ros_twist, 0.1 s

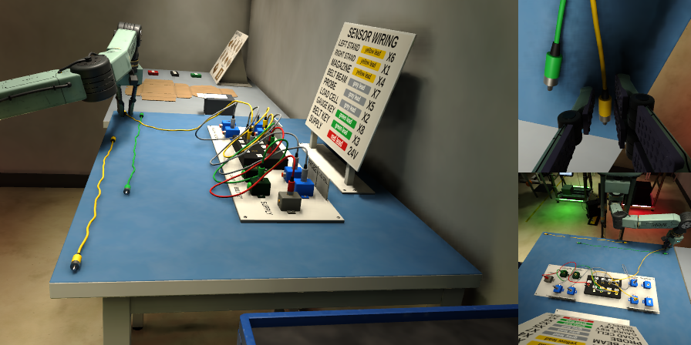R 628 431 22, -5 17 -98, -96 -29 0, 19. Base. Camera 715 -1257 397, 21 92 -32, 98 -19 9

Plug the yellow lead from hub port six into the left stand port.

twist: {linear: {x: 0.000, y: 0.000, z: 0.000}, angular: {x: 0.00, y: 0.00, z: 0.00}}
gripper: {position: 0.000}
cmd_vel: {linear: {x: 0.000, y: 0.000}, angular: {z: 0.00}}
